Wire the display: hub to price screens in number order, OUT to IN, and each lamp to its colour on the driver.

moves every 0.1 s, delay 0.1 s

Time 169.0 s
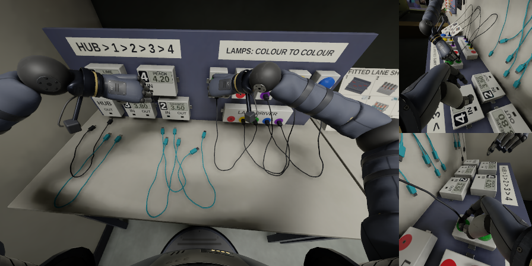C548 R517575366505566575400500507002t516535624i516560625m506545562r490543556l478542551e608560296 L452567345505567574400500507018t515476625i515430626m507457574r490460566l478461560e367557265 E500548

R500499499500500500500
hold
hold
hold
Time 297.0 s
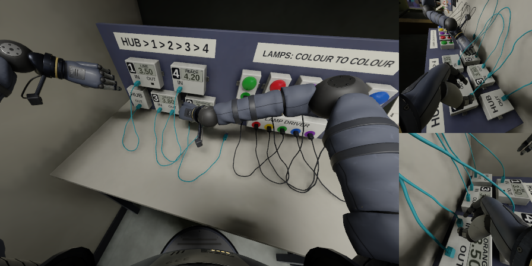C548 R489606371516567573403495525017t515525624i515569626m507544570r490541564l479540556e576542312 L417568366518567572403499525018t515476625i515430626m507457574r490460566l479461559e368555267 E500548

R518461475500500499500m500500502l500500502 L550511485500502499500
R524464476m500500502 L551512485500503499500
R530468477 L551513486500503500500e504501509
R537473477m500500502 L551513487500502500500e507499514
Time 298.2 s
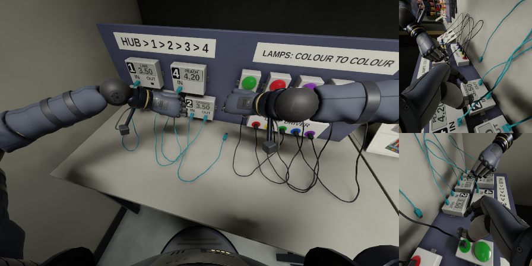C548 R533576343517567572403497525018t515524624i515570625m507544574r490541566l479539560e621524274 L482585349525567570406499534018t515476625i515430626m507457574r490460566l479461559e380558287 E500548

R547491481499500499500e532538447 L550515489501502500500
R548491482 L551516489501502500500
R547491482 L550516489500502500500
R546492482 L549519491500502500500
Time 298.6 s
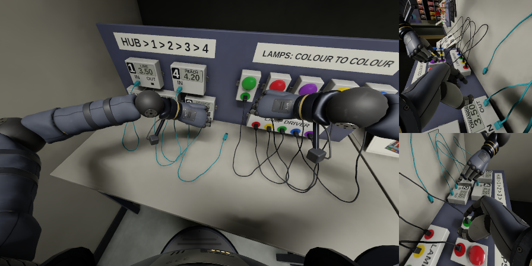C548 R554572335517567572403498525018t515524624i515570625m507544574r490541566l479539560e635540251 L504592344528567569407499538018t515476625i515430626m507457574r490460566l479461559e394561299 E500548

R546491482 L547522494500503500500
R546491483 L537530501
R544492483499501498500e497539468 L524537510
R536494486e495530479 L512536513
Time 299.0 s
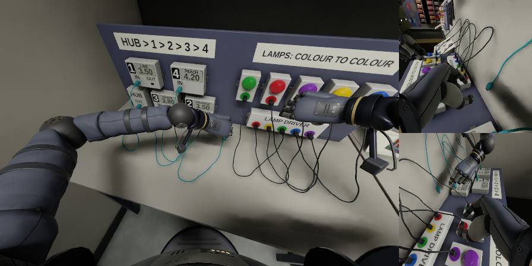C548 R573569327517567572403498525018t515524624i515570625m507544574r490541566l479539560e638559231 L524602342529567568409499541018t515476625i515430626m507457574r490460566l479461559e410569307 E500548

R527495490e496521485 L504529510
R517497495500500499500e497511492 L500518506
R507498498 L500507502
hold
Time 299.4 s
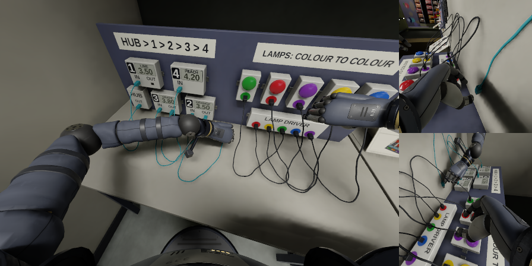C548 R585567322518567572403499525018t515524624i515570625m507544574r490541566l479539560e636570223 L528614346530567568409499541018t515476625i515430626m507457574r490460566l479461559e415576307 E500548

hold
L499501500
R500500500 L500504503500501499500
L502508506
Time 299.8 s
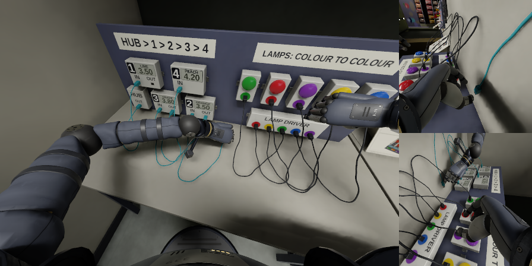C548 R586567322518567572403499525018t515524624i515570625m507544574r490541566l479539560e636570224 L528615346530567568409499541018t515476625i515430626m507457574r490460566l479461559e415576307 E500548

L503512507
L503514505t500495500i500506500
L502514503t500494500i500507500
L501512502t500494500i500507500
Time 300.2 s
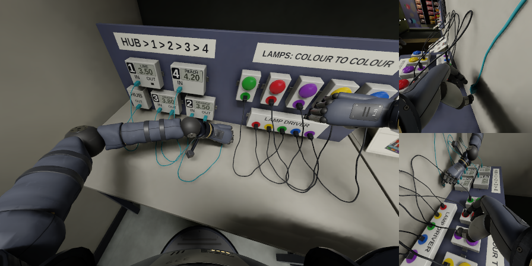C548 R586567322518567572403500525018t515524624i515570625m507544574r490541566l479539560e636570223 L529620349531567568409500541017t515476625i515431626m507457574r490460566l479461559e417578307 E500548

L500507501t500495500i500507500
Lt500495500i501507500
Lt500495500i501507500
Lt500497499i501505498
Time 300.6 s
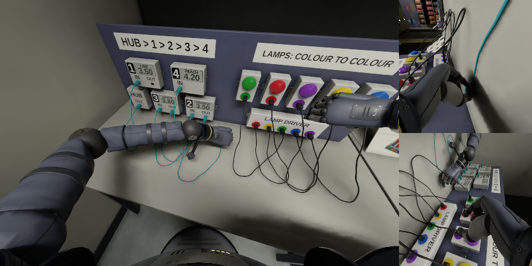C548 R586567322518567572403500525018t515524624i515570625m507544574r490541566l479539560e636570224 L529623349531567568409500542006t515469625i515439626m507457574r490460566l479461559e417579307 E500548

Lt501491497i502511496m500500498r500500499l500500499
Lt502484494i503517493m500500497r500500497l501500497
Lt502481493i503518493m500500497
L499498499m500500497r500500497l501499497
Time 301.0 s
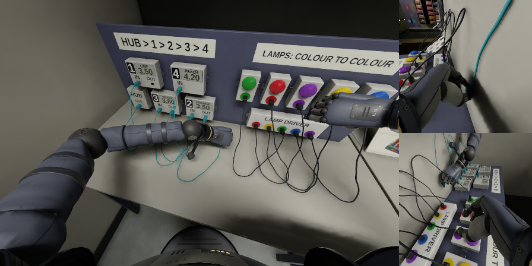C548 R586567322518567572403500525018t515524624i515570625m507544574r490541566l479539560e636570223 L529623349531567568409500541004t515468624i516442626m507457572r490460565l479461558e417579307 E500548

L496491497t502482494m500500497r500500497l501499497
L492481494t502483495m500500497
L485470491m500500497r500500497l500500498
L478461490
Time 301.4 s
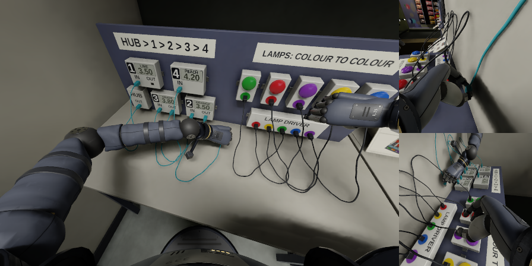C548 R586567322518567572403500525018t515524624i515570625m507544574r490541566l479539560e636570223 L527619348531567568409500541004t515468624i517442626m507456569r490460561l479460555e415578307 E500548

L472457490500498500500t502482494m500500497r500499497l500500498
L469457491499497500500e469472491
L467457493m500500497l500499498e468471488
L465458496500498500500m500499498r499499499e469472485
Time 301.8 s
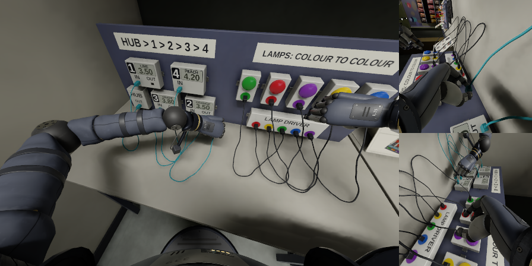C548 R586567322518567572403499525018t515524624i515570625m507544574r490541566l479539560e636570224 L516601344529567568408500539004t515468624i517442626m507456565r491459558l479460552e403567304 E500548

L462461499500497500500
L459465501500497500500
L456469505500497500500t503482494m500499499r500499499l500499500
L454473509
